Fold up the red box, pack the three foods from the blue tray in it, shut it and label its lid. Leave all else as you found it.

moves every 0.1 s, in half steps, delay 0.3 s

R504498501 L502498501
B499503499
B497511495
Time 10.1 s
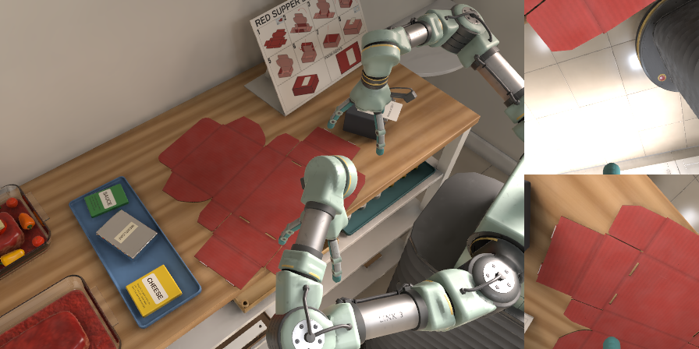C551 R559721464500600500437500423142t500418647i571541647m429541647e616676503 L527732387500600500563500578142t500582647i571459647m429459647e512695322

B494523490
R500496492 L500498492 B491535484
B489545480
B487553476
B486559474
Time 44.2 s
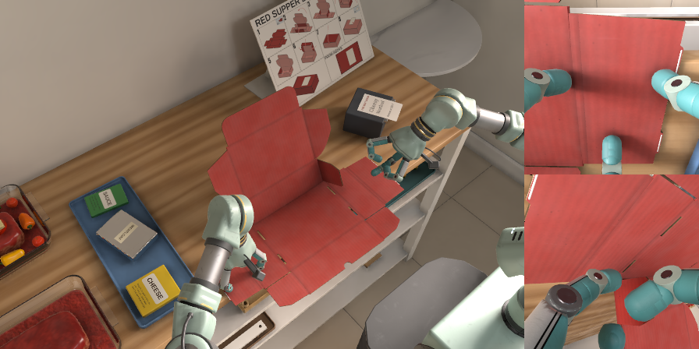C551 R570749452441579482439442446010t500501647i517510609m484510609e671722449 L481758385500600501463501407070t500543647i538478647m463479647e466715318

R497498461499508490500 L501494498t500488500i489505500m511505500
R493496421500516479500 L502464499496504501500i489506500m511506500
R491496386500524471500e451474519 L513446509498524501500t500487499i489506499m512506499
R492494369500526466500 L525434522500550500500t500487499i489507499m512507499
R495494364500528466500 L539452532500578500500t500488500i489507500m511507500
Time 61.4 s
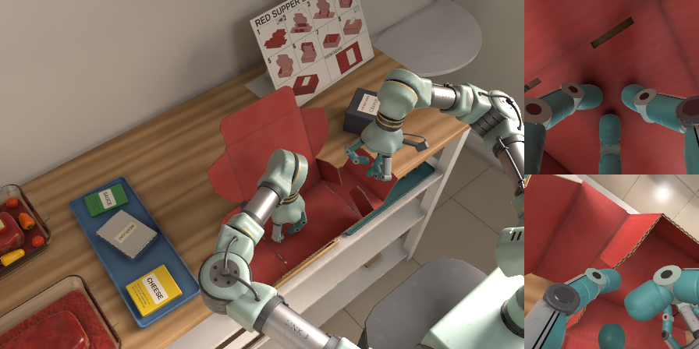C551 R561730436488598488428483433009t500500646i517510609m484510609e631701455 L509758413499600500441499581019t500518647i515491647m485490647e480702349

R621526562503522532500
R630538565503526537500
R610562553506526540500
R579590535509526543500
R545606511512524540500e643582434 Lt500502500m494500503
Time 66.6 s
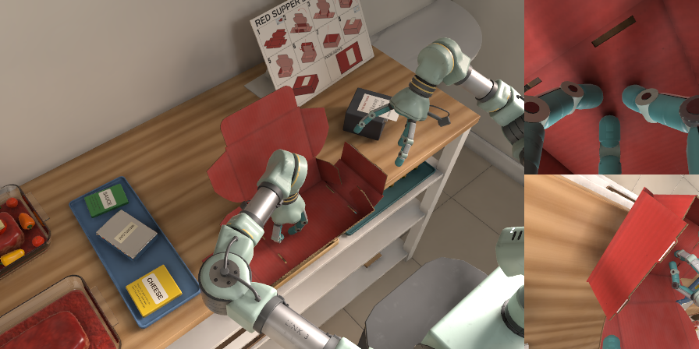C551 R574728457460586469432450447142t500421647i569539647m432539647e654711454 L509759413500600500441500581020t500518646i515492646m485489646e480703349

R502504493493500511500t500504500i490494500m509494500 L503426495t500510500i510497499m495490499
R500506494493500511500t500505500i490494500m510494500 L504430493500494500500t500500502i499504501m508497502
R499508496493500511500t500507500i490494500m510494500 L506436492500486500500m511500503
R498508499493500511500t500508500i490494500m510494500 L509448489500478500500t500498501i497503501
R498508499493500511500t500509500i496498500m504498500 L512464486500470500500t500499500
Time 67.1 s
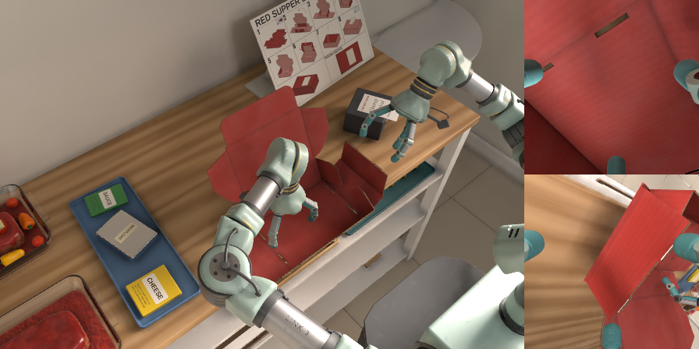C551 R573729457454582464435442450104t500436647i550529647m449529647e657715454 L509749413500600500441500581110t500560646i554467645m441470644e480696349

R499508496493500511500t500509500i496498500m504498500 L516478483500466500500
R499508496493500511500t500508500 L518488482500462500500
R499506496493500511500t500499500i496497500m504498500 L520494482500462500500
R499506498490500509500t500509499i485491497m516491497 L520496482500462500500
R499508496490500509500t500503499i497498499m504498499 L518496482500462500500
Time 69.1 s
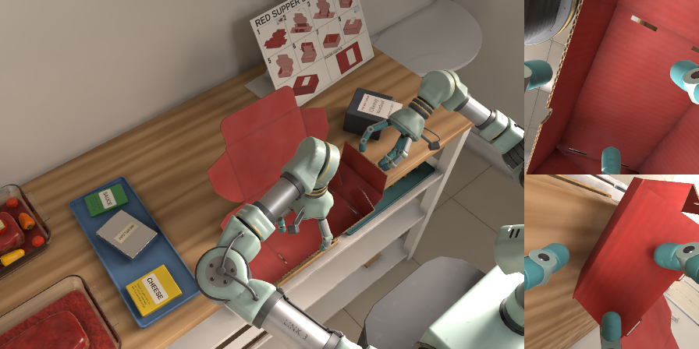C551 R570741455437560450453420463073t500455646i539523646m461522646e662732449 L522738402500600500400500493100t500558647i550471646m450471647e480695348

L484578517
L479566521
L483556520
L487552512
L495542504
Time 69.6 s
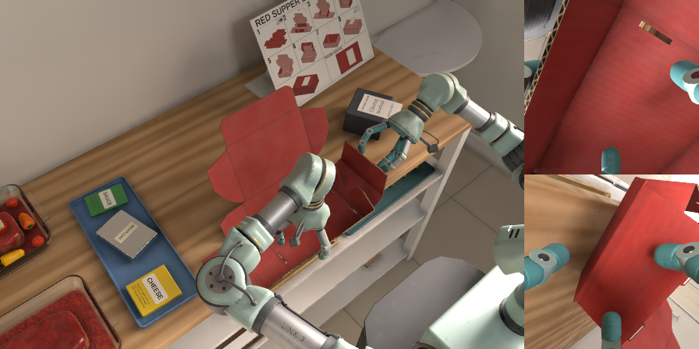C551 R569742455436559451453419464073t500455646i539523646m461522646e662734449 L521752403500600499401500487100t500558647i550471646m450471647e479705349

L498528499
hold
Lm499500501
Li498501501
hold
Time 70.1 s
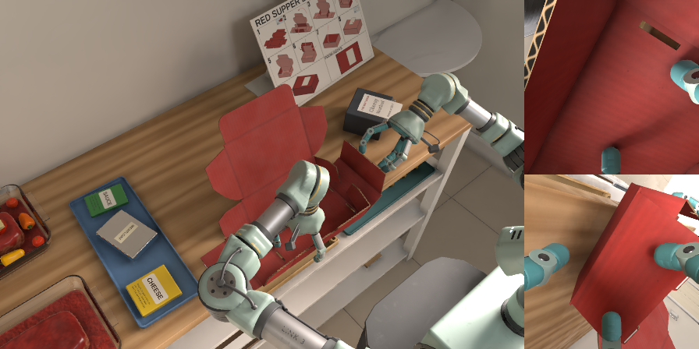C551 R570741454436559451453419464073t500455646i539523646m461522646e662734449 L520759406500600501401500488101t500558646i551471646m450471646e479711349

Li491505500m499501501
Li484509499
hold
Li490506499
Li492504499
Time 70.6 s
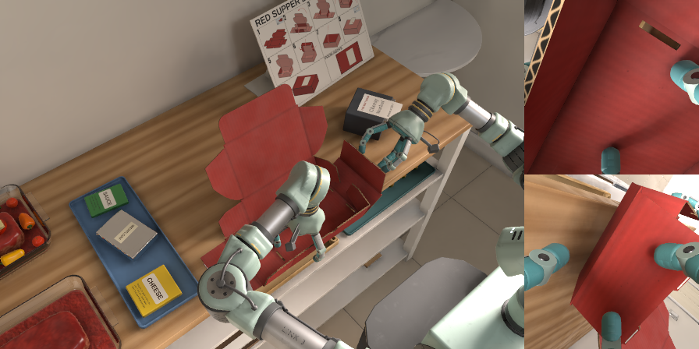C551 R570742455436559451453419464073t500455646i539523646m461522646e662734449 L520759406500600502401500487097t500558646i547473647m451471646e479711348

Li491505499
hold
hold
hold
hold
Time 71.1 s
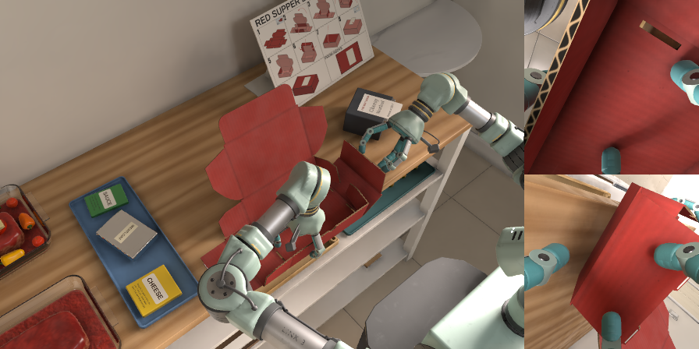C551 R570741455436559451453419464073t500455646i539523646m461522646e662734449 L520759406499600502401500488090t500558646i538478646m450471646e479711348

R483498491
R466498483
R452496473
R449496469
R450494465498500501500
R452494464
R451494462
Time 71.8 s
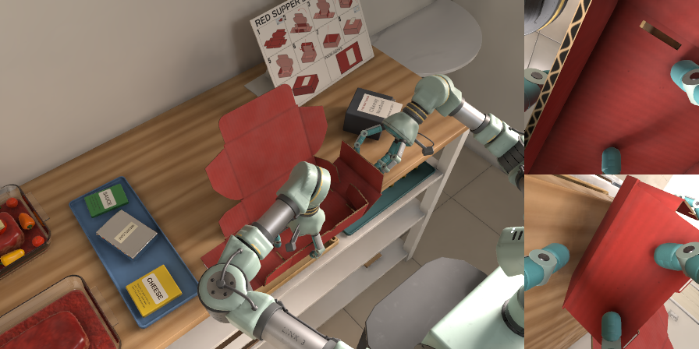C551 R565741452436559451453419464073t500455646i539523646m461522646e659734450 L520759406499600502401500488090t500558646i537479646m450471646e479711348

R452494464502500499500
R452492464505500494500m500501500
R454488464509500489500
R454486464514500483500
R456488465518500478500m499501501
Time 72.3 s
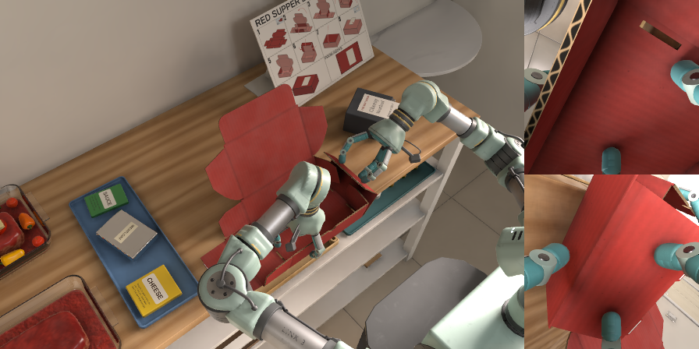C551 R555740445436559451453419464073t500455646i539523646m461522646e651736450 L520759406499600502401500488090t500558646i537479646m450471646e479711348

R462494470521500473500
R470500478521500473500
R481502487515500479500
hold
Rm500499500
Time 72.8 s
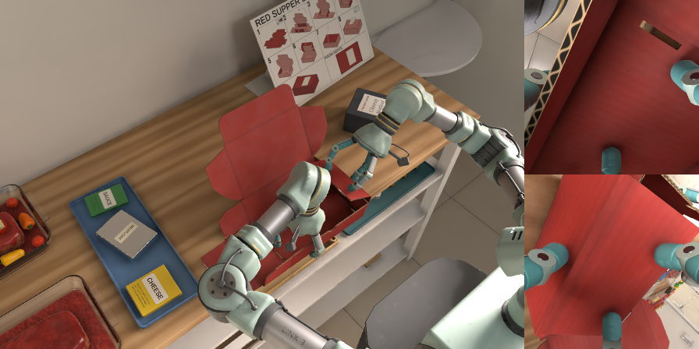C551 R547739439445572458443431456075t500454647i539523646m461523647e641730453 L520759406499600502401500488090t500558646i537479646m450471646e479711348

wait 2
R498500499t500501500 Li496502499
Rm500498499 Li499500500m500500501
Lt500502500i501499500m499499500
Rm501497499 Lt500503500i502499500m497499500
Rm501497500 Lt500505500i503498500m495498500
Lt500510500i511494500m492496501
Lt500511500i517490500m491496501
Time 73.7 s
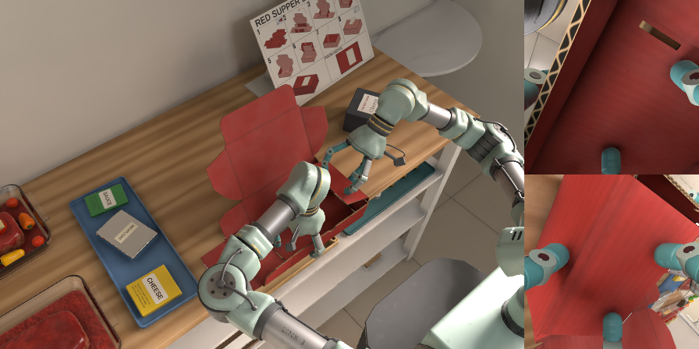C551 R545739438450578461438437453074t500455647i539523646m461524647e636726454 L520759406499600502401500488090t500558646i538478646m450471646e479711348

Lt500510500i512493500m489495502
Lt500508500m488495502
Lt500509499i501500500m487494501
Lm485493500
Lt500509499m484492499
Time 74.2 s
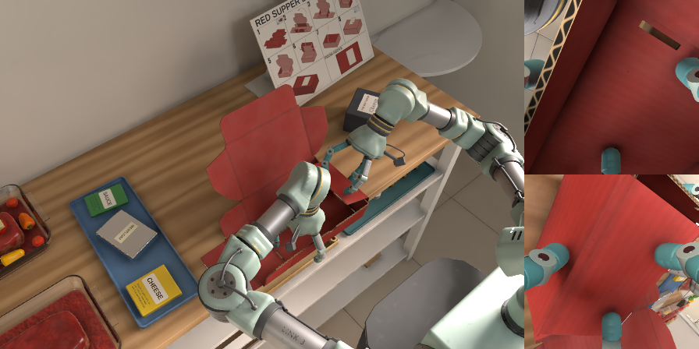C551 R545739438450578461438437453074t500455647i539523646m461522646e636726454 L520759406499600502401499488105t500562647i553469646m450471646e479711349

Rm501498501 Lt500510499m486493499
Lm490495498
L498504494t500501500m501500500
L503476489t500499500m508504500
L507442483t500495500i493504501m508504502
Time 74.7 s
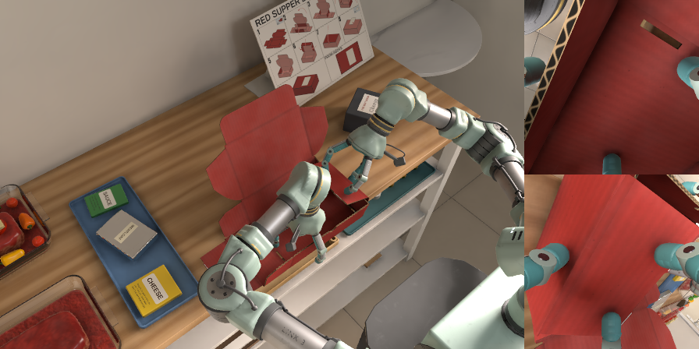C551 R545739438450578461438437453074t500455647i539523646m461522646e636726454 L520759406499600502401499488115t500563647i554469646m439466647e479711349

Rm499498500 L513406480t500485500i481511500m519511503
L506382477499498496500t500475499i469517497m529516501
L485372477500496492500t500505500i507496500m499499499
Rt500499500m498499500 L446386472501488481500i517490500m491495498
Rt500499500 L399414461503478468500i520489500
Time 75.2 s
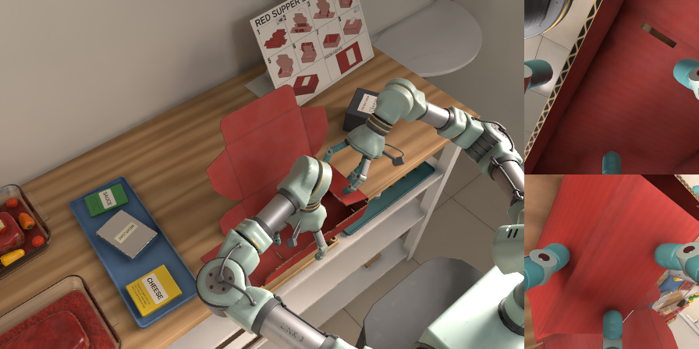C551 R545740438450578461438437453073t500455647i539523646m463522647e636726454 L520753404500600500401500487100t500557647i547473647m446469648e479706349

L364442449502470458500i508495499
L344458440504466451500e443524381
L340468441503464447500e456530394
L344476447504460443500e467526412
Rm499500500 L361492467504454436500e480532439
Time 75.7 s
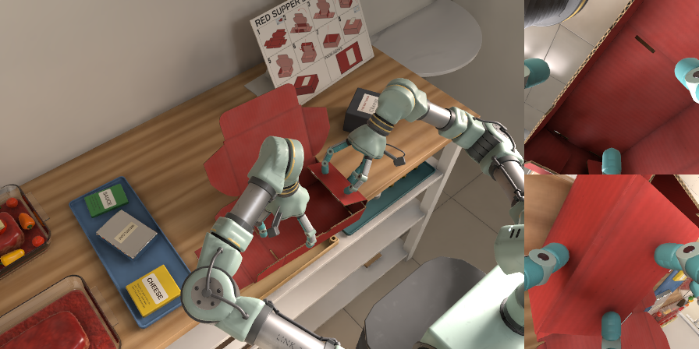C551 R545739438450577461438437453074t500455647i539523646m461522647e636726454 L508732399514599501404514477107t500562647i553469647m447470647e473696336

L389516492504450430500e489550472
L417540516505446425500e497574503
L439554535504446424500
L455562545504444424500
L465564550504444424500
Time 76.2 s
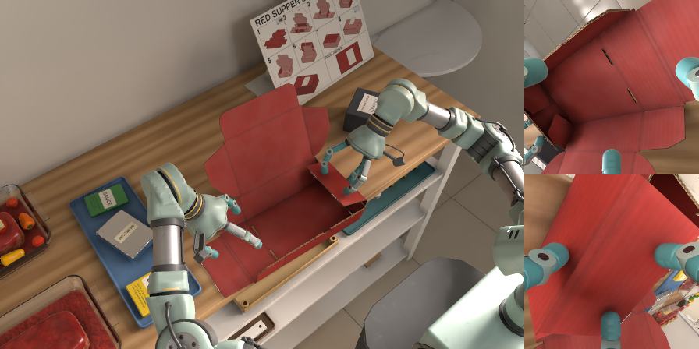C551 R545739438450578461438437453074t500455647i539523646m461522647e636726454 L479728390553584513429552453108t500562647i553469647m447469647e466703319

Rm499501500 L489558555504452436500
L523546562503468455500
L556530569501484477500
L576520571
L581516568
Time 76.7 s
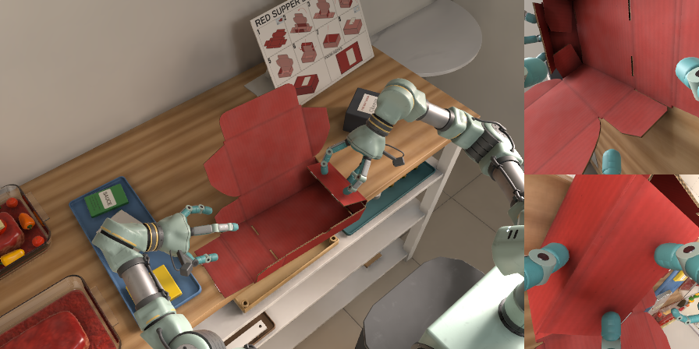C551 R545740438450578461438437453074t500455647i539523646m461522647e636726454 L469739400578546541487577438108t500562647i553469647m447469647e468722321

L579516562
L565520549
L548524534
R501498498 L528524517
L514516506
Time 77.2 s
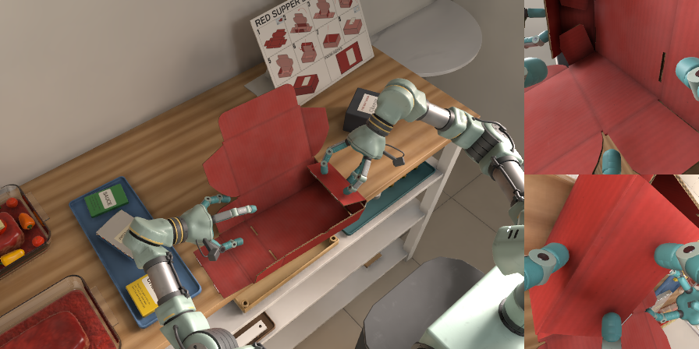C551 R545740438450578461438437453074t500455647i539523646m461523646e636726454 L482744415580538547500578437108t500562647i553469647m447469647e472733327

hold
Rm501500500
Lt500505500
Lt500506500
Lm510505500
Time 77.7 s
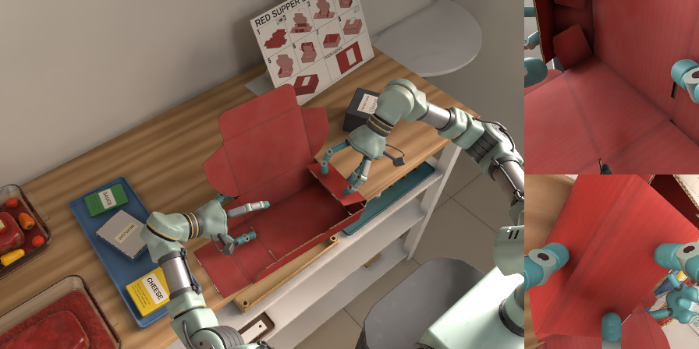C551 R545739438450578461438437453075t500455647i539523646m460523646e636726454 L488748419580538547500578437105t500558647i553469647m447469647e474736329

Lm516509500
Rm501499500 Lm513508501
Lm511507501
Lm510506501
Lm510506501
Lm510506501
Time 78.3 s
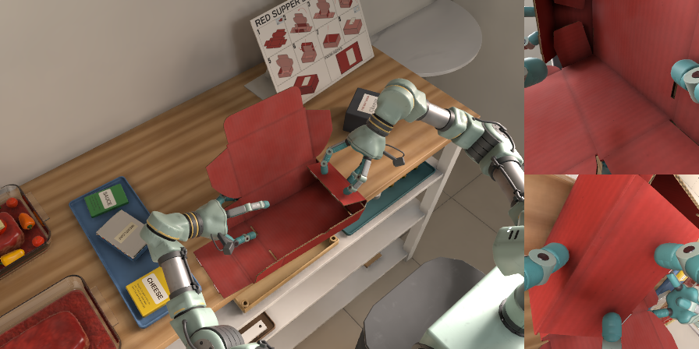C551 R545739438450578461438437453074t500455647i539523646m461523646e636726454 L488748419580538547500578437096t500559647i553469647m459476647e474736330

Lm511507500
Lm512508498
Rm501499501
hold
hold
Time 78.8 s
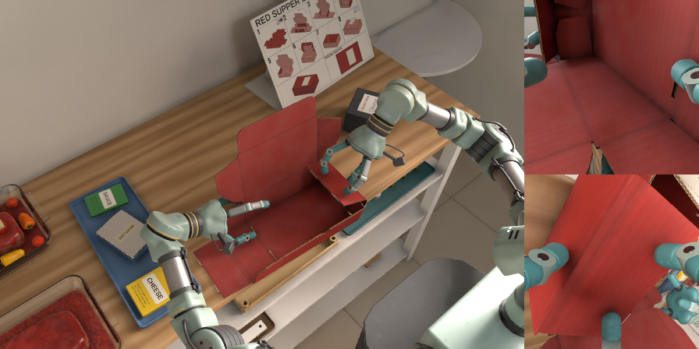C551 R545739438450578461438437453074t500455647i539523646m461523646e636726454 L488748419580538547500578437086t500559647i553469647m472483649e474736330

hold
R493500492508506491500
R485504484515510481500
R481506479521510473500m501500499
R479510479522508470500
R485512484522506468500
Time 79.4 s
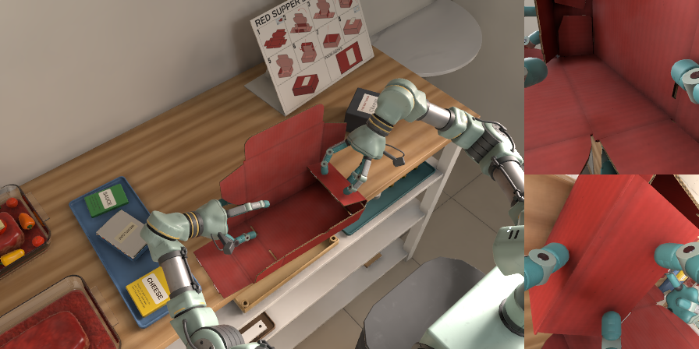C551 R545740438451578462437438453074t500455647i539523646m461522647e636726454 L489748419580538547500578437083t500559647i553469647m476486648e474736330

R488516487522504468500
R491518492521502466500m501498500
R492522494523500466500i500498501
R492522494523500466500
R494526493523500466500i500499501
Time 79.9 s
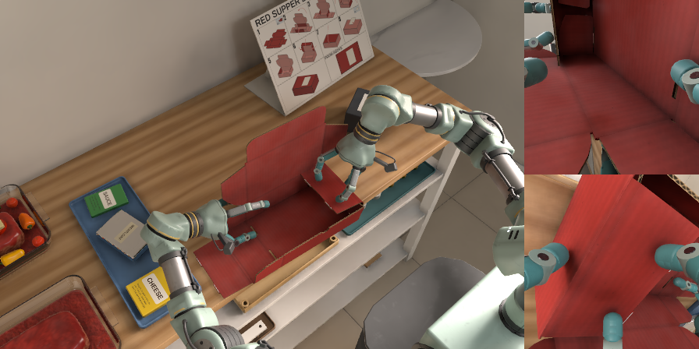C551 R541742435466591477424459449075t500455647i539524646m461524646e626716454 L489748419580538547500578437082t500559647i553469647m477487648e474736330

R494528493521500466500
R496526495522500468500
R497522497m500499501
R499516498509500487500m499499501
hold
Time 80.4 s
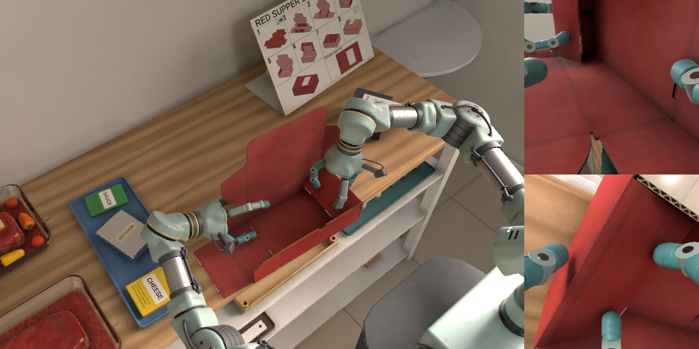C551 R540747434489599492418486445073t500455647i539522647m462522646e614706452 L489748419580538547500578437082t500558647i553469647m477487648e474736330

hold
hold
R504502501500500500500t500504500i496498500m504497500
R505506503501500498500t500505500i495497500
R505508503t500505500m505497500
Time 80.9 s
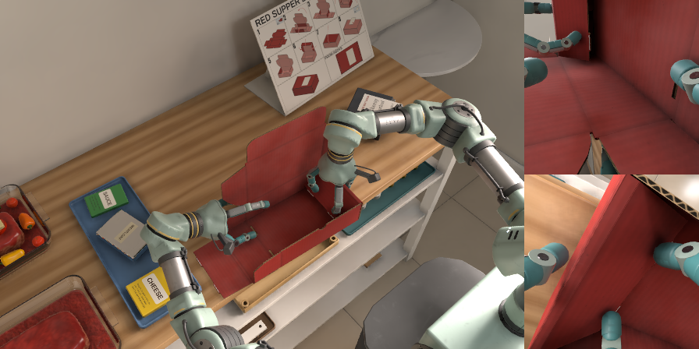C551 R540749434499600499417499445073t500455647i539522647m462522647e608703450 L489748419580538547500578437082t500558647i553469647m477487648e474736330

R505510503503500497500t500505500i495497500m505497500
R507510502503500497500t500505500i495497500m505497500
R507510502t500499500i495497500m505497500
R505510503501500498500t500499500i495496500m505497500
R505510503501500496500i495496499m505497499
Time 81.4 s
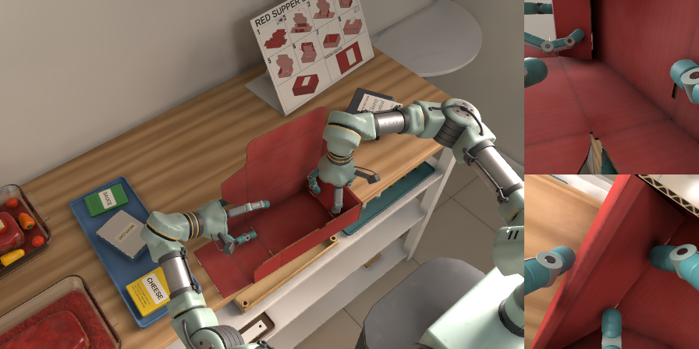C551 R540751434500600500417500445064t500461647i535521647m465520647e608703450 L489748419580538547500578437082t500558647i553469647m477487648e474736330

R506510505503500495500i494496499m505497499
R505510503m505497500
R505508503503500497500i495497500m504497500
R505508503i496497500m504497500
R505506503501500498500i496497500m504496500
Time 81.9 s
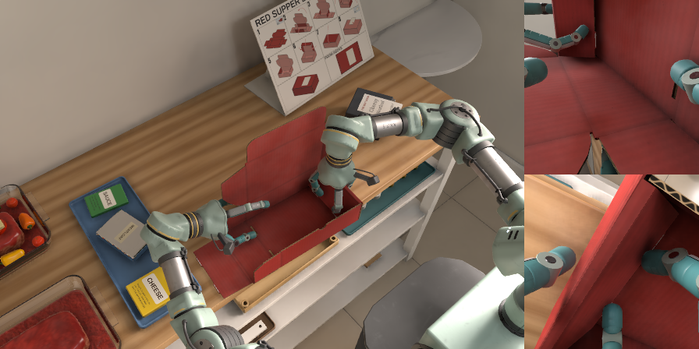C551 R541753435503600502417503445055t500460647i529518647m471518647e608703449 L489748419580538547500578437082t500558647i553469647m477487648e474736330

R505502503i495496500m504496500
Ri495496500m505496500
R506496500i495496500m505496500
Ri494496499m506496499
Ri494496499m506496499
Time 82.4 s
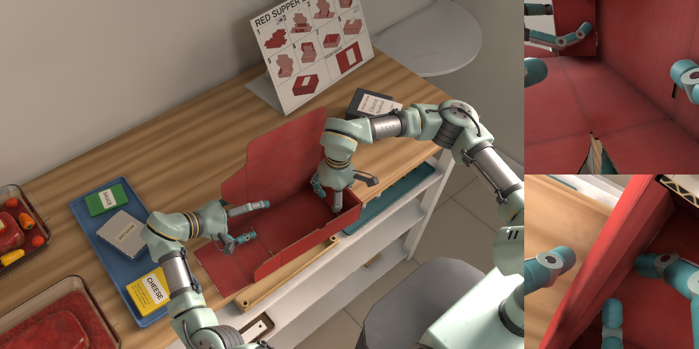C551 R541755435504600503417505445048t500460647i524515647m475515647e607704449 L489748419580538547500578437082t500558647i553469647m477487648e474736330

R504496501i494496499m506496499
R505496503i495496499m505496499
R505496503i495496499m505496499
R505496503i495496500m505496500
R507494502i495496500
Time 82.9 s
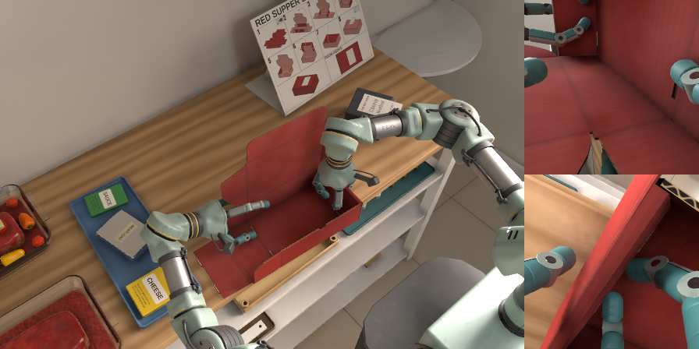C551 R542754435505600503417505445038t500460647i517511647m482511647e608703449 L489748419580538547500578437082t500558647i553469647m477487648e474736330

R507494502i495495499m505495499
R507494504i493494499m507494499
R509494503i493494498
R510492505i493493498m507494498
Ri492493498m508493498
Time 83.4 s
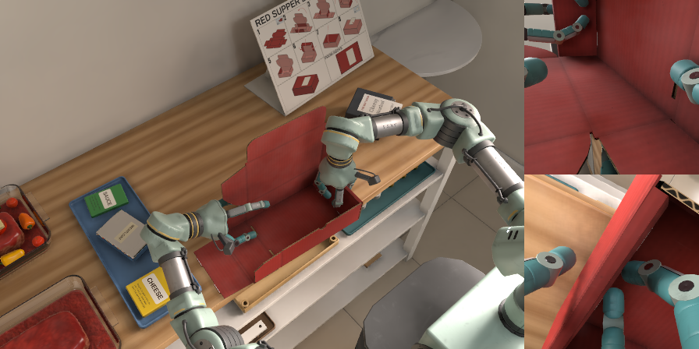C551 R542754436504600503417505445032t500460647i513510648m486510648e608703450 L489748419580537547500578437082t500558647i553469647m477487648e474736330

R507494504i494493498m508493498
Rt500511497i487489490m515489490
Rt500523493i476483479m526482479
Rt500529489i469479470m532479469
Rt500524491m531482472
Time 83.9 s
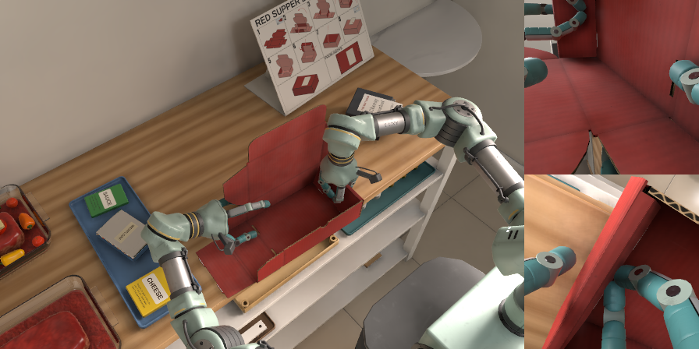C551 R543753436504600503417505445023t500461647i506507648m492507649e609702450 L489748420580537547500578438081t500558647i553469647m477487648e474737330

Ri469482472
Rm531482472
hold
Rt500522490i469485473m532485472
Rt500521491
